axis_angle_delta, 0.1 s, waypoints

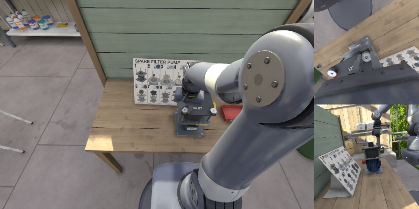R 383 43 255, 0 0 -100, 19 98 0, 25. Base. Camera 13 156 799, 59 2 -81, 4 -100 0

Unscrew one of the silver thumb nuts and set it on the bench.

position: 0.0 0.1 0.0; rotation: 0.22 0.02 0.98 2.1; gripper: 0.0
base: 0.0 0.0 0.0
